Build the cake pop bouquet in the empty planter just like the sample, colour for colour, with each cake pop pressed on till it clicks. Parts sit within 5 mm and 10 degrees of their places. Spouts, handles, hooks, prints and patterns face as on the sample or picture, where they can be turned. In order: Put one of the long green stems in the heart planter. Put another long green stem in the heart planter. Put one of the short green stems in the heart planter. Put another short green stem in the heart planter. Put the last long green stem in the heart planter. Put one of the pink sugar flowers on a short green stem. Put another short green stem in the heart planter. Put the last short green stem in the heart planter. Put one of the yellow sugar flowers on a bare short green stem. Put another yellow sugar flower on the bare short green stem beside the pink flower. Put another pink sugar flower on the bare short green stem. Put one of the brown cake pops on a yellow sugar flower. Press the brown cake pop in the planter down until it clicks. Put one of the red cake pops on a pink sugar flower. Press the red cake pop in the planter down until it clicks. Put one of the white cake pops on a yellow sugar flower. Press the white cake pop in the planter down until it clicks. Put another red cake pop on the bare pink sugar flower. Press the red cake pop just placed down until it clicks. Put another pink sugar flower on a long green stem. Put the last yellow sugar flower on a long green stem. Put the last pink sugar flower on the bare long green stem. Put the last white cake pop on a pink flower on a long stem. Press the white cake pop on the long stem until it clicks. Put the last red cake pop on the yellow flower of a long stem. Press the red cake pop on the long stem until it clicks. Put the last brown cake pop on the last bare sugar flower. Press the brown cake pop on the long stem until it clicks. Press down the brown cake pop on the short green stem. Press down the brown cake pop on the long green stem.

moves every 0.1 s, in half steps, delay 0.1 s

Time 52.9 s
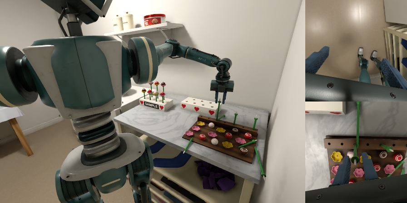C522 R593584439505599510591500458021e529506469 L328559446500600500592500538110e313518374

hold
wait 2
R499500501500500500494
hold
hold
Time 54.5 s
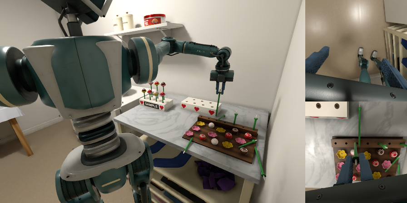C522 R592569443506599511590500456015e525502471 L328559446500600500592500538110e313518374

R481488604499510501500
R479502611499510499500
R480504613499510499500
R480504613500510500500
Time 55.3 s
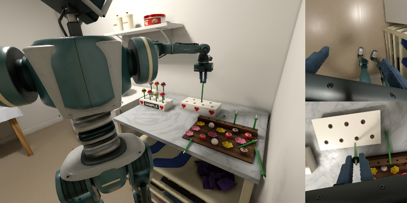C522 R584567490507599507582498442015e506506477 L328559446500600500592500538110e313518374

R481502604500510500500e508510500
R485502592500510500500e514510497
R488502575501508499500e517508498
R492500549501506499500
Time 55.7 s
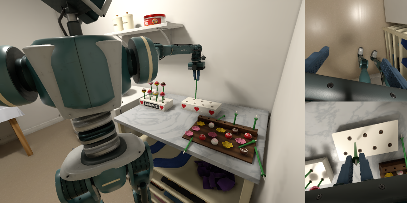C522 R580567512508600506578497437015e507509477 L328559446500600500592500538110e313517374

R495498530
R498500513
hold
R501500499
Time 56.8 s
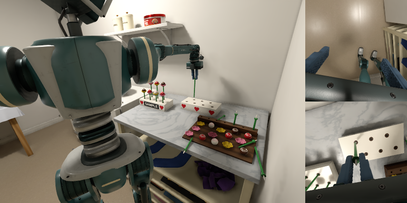C522 R579567518508599506576498435015e509510476 L327559446500600500592500538110e313518374

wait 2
R500502500
R500506500497500500500
R500508500
R501510499497500500500
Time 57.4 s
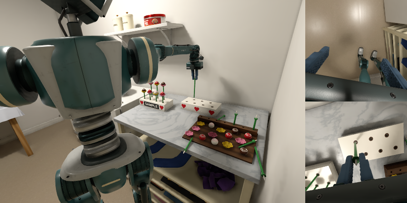C522 R579568517508600505576497435015e510510476 L328559446500600500592500538110e313518374

R500510500
R500512500497500500500
R500512500
R500512500
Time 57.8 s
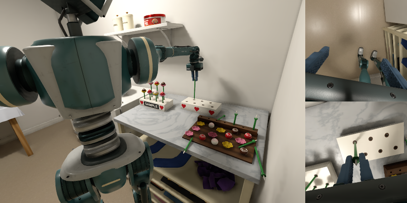C522 R579570517509600503576495435015e511512476 L328559446500600500592500538110e313518374

R500510500
R500510500
R500510500
R500512500
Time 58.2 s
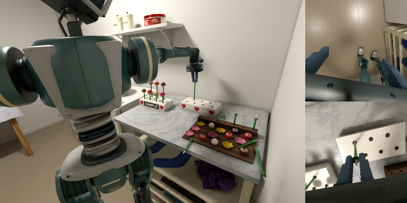C522 R579573517508600503576496435015e511513476 L328559446500600500592500538110e313518374

R500512500
R500510500
R500510500
R500512500
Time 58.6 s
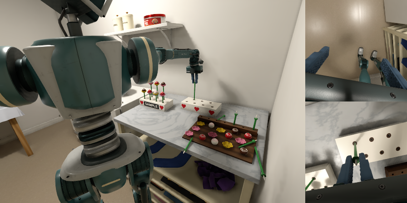C522 R579575517508600503576495435015e511515476 L327559446500600500592500538110e313518374

R500512500
R500510500
R500510500
R500512500
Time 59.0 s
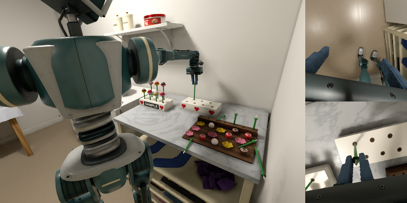C522 R579577517508600503576496435015e511516476 L328559446500600500592500538110e313518374

R500512500
R500510500
R500510500
R500510500
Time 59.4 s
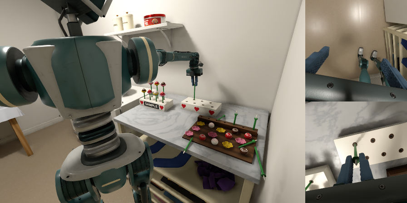C522 R579580517508600503576495435015e511517476 L328559446500600500592500538110e313518374

R501512499
R501512499
R500510500
R500500500
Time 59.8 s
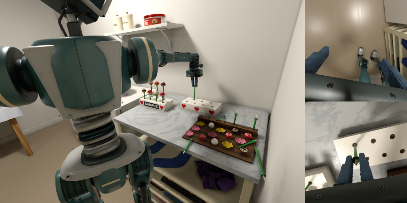C522 R579582517509600503576495436015e511519476 L327559446500600501592500538110e313518374

hold
hold
hold
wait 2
R500500500500500500514
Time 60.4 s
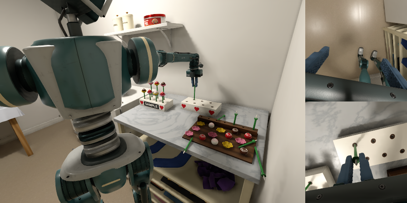C522 R579582517508600503576495435015e511519476 L327559446500600500592500538110e313518374

hold
hold
R500500500
hold
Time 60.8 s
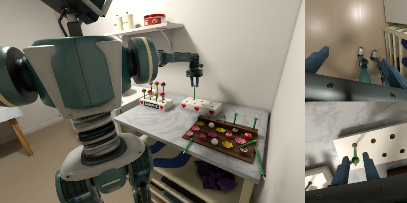C522 R579582517508600503576496435029e511519476 L328559446500600500592500538110e313518374

hold
hold
R500488500
R501474499
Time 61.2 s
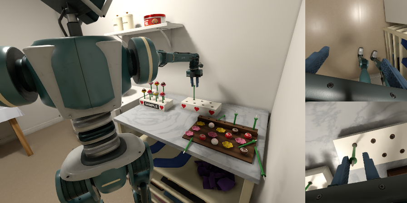C522 R579582517508600503576495435029e511519476 L328559446500600500592500538110e313518374

R502452493499502501500
R506438483496502501500
R518460444487502501500
R533494402477504502500e513500499
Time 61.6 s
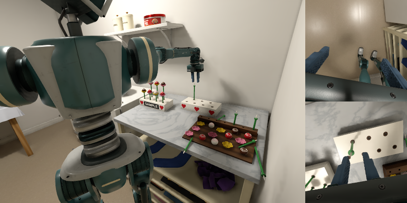C522 R580571514508600501576494435029e511514476 L327559446500600500592500538110e313518374

R538530389470504504500e523524495
R536554393469504505486e530540491
R535566398467502506500e536550485
R534566396467502506500e537556481
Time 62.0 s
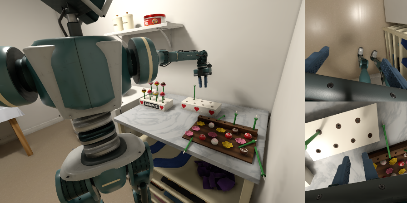C522 R588579491505598479574483435022e515518475 L328559446500600500592500538110e313518374

R532566397469502505500e541554480
R533566399470500506500
R533564402470498506500
R532562403470498506500
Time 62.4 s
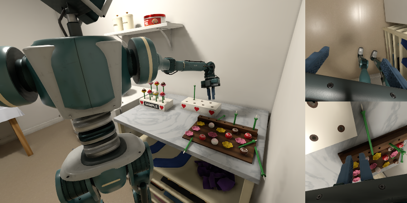C522 R596593468500590456575471441015e524530470 L327559446500600500592500538110e313518374

R529554414476498507500
R524544430480498505500
R517530454486498503500
R508518473491500503500
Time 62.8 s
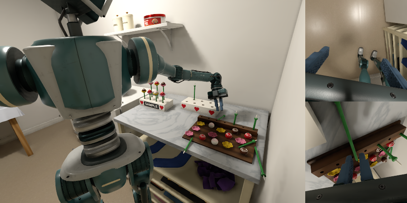C522 R601605450497580441577465448015e533542462 L328559446500600500592500538110e313518374

R503508489
hold
hold
hold
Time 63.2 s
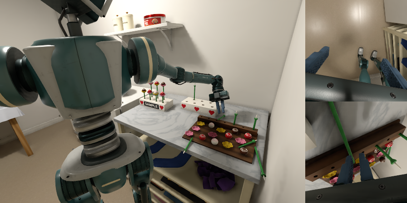C522 R602606448496579439578464448015e535544459 L327559446500600500592500538110e313518374

hold
hold
R499502501
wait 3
R496492496503500500540
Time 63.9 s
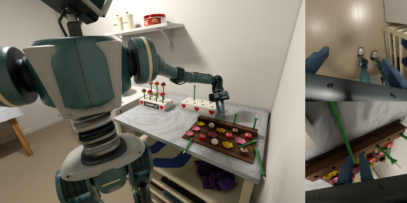C522 R602606448496579439578464448015e535544459 L328559446500600500592500538110e313518374

R492484491509502497540
R485470484518506496540e462472536
R478454477527508496540
R470438468534508495540
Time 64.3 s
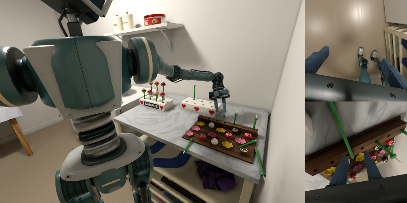C522 R600602446496585448575468442038e530541464 L328559447500600500592500538110e313518374

R467428462540508495540
R464422460544508494539
R463420458544508494500
R468430464538506497500
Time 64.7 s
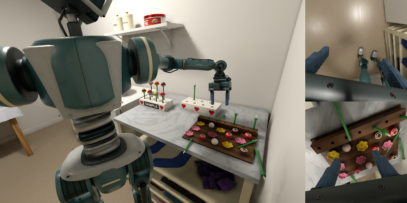C522 R592585438498597477571485431074e522527472 L328559446500600500592500538110e313518374

R475444468531502498500
R483462480523500498500
R489476488513500499500
R494488494506502500500
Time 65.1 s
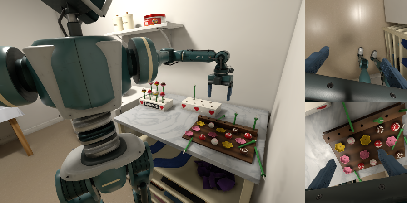C522 R587574432500600499570499428090e523516472 L328559446500600500592500538110e313518374

hold
hold
R503508503494500500460
R507518507489500503460
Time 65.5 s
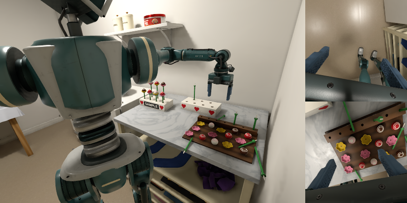C522 R587574432500600500569500428090e524515472 L328559446500600500592500538110e313518374

R515532516479498504460
R522548523470498504460
R528564532462496506460
R532574536456496506460
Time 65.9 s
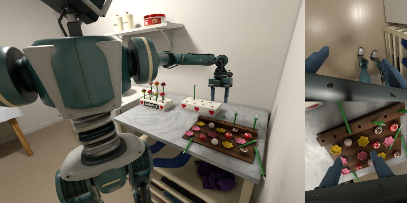C522 R591582436497598482570489430055e522521472 L327559446500600500592500538110e313518374

R535574536456494506464
R535570536457492507500
R530562532462490506500
R526554530469490505500
